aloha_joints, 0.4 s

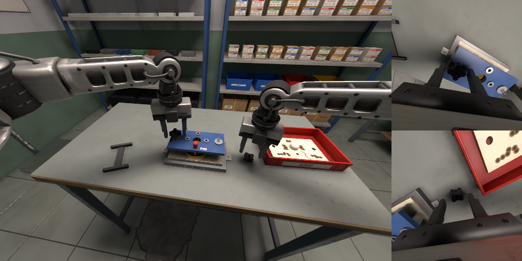R joints 102 45 -108 107 -84 79 -99, 430 -184 50, 0 0 -100, -37 -93 0, 52. L joints 99 26 -95 92 -82 89 -106, 462 81 102, 0 1 -100, 15 -99 0, 52. Torso joints 366. Base. Head 1 40. Camera 125 2 399, 76 2 -64, 2 -100 0
[1.733, 0.449, -1.655, 1.598, -1.430, 1.557, -1.845, 0.47, 1.782, 0.786, -1.877, 1.861, -1.472, 1.378, -1.720, 0.48, 0.366, 0.000, 0.000, 0.000, 0.023, 0.700]

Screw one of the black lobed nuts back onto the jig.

[1.759, 0.446, -1.694, 1.596, -1.404, 1.527, -0.928, 0.47, 1.780, 0.787, -1.878, 1.861, -1.473, 1.376, -1.720, 0.48, 0.367, 0.000, 0.000, 0.000, 0.023, 0.700]
